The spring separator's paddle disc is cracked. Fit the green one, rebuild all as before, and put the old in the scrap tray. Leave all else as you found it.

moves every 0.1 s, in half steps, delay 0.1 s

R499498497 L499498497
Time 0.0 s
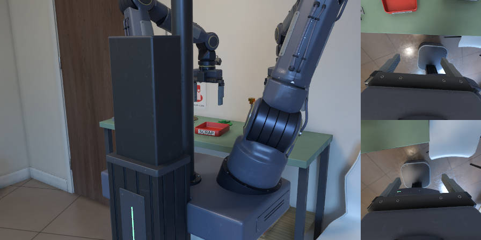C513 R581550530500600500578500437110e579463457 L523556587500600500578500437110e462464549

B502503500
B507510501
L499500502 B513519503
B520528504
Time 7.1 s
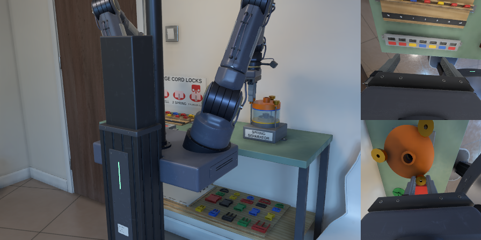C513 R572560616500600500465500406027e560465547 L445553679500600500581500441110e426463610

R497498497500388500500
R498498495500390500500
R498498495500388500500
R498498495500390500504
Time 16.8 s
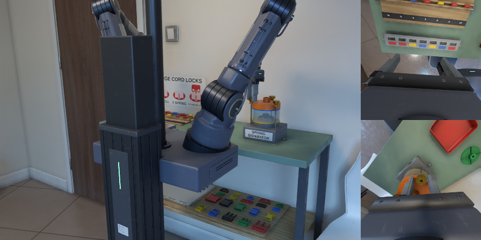C513 R572559616500600500479500598036e574471543 L445553679500600500581500441110e426463610

R501498498500612500500
R501498498500612500500
R499498497500612500500
R499500497500610500500
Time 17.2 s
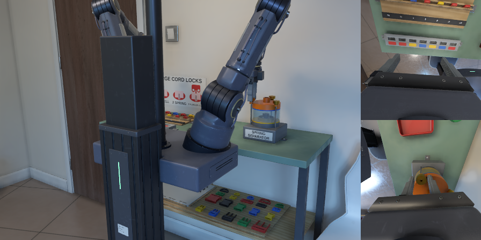C513 R572559616500600500559500581036e571469544 L445553679500600500581500441110e426463610

R501500498500610500500
R501498498500610500500
R498498499500612500500
R498498499500612500500
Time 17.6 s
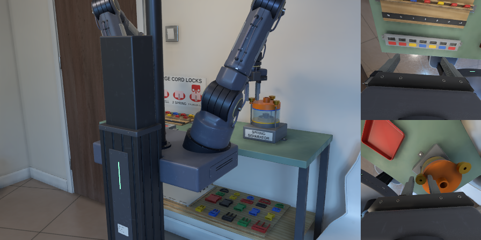C513 R572559616500600500599500511036e567468545 L445553679500600500581500441110e426463610

R499498497502608501500
R501498498502612501500
R499500497500610500500
R499500497500608500500e494498504
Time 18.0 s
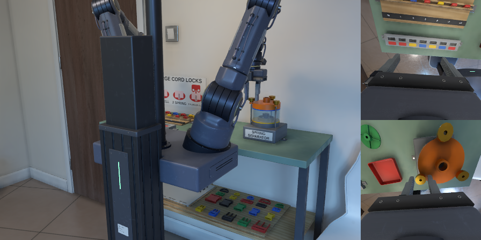C513 R572559616500600500574500433036e564466545 L445553679500600500581500441110e426463610

R499500497500608500500
R501498498500610500500
R501498498502610501500
R501498498502608501500
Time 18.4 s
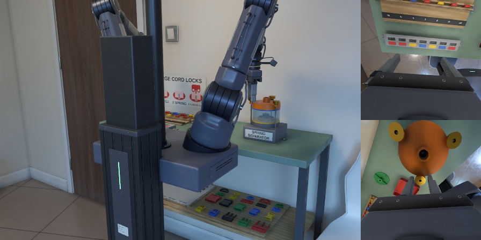C513 R572559616500600500500500400036e562465547 L445553679500600500581500441110e426463610

R499498497500610500486
R499500497500610500500
R499500497500596500500
R501498498500518500500
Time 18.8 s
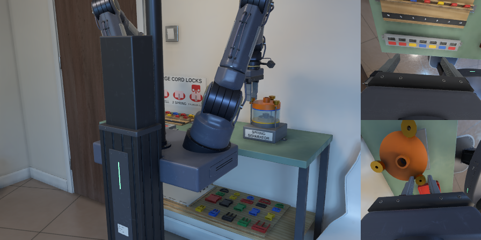C513 R572559616500600500420500440033e557464548 L445554679500600500581500441110e426463610

R499498497500436500500
R499498497500396500500
R499498497500386500493
R497498497500390500504
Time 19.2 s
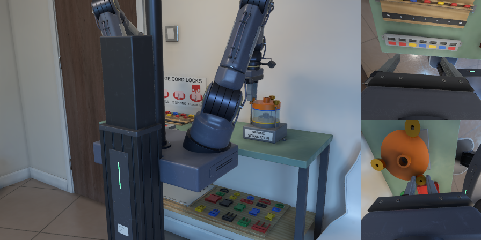C513 R572559616501600500446500416027e559465547 L445553679500600500581500441110e426463610

R497498497500390500500
R498498495500388500500
R498498495500390500500
R498498495500390500500
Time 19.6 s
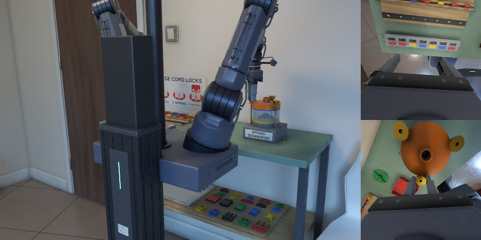C513 R572559616500600501527500404027e562466546 L445554679500600500581500441110e426463610

R498498495498390499500
R498498495498392499500
R498498495497390501500
R498498495498388499500
